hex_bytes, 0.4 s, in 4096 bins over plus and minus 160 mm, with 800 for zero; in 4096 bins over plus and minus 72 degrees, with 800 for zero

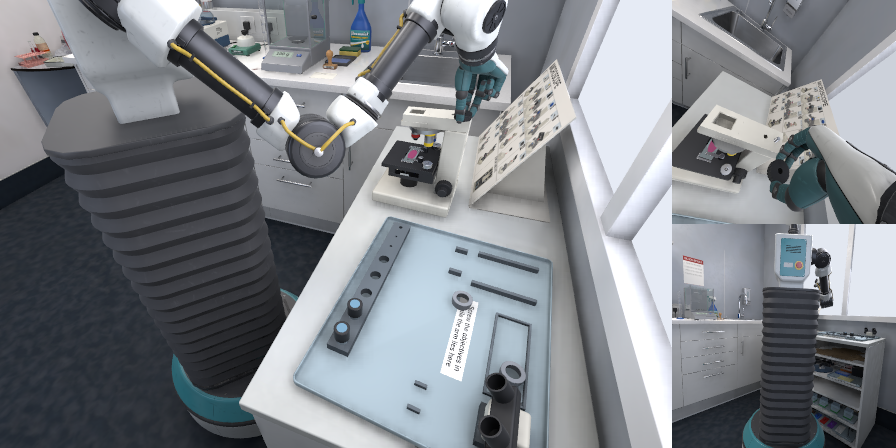R 255 290 684, 0 100 -1, 61 0 79, 24, tips 15 26 124, 23 66 125, 6 64 125, -10 43 56, -22 41 51. Base. Camera 1382, -2 65 76, 100 3 0

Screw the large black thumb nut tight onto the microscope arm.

88FA367397F7807557E76800800800800800800800800800800800800800800800800800800
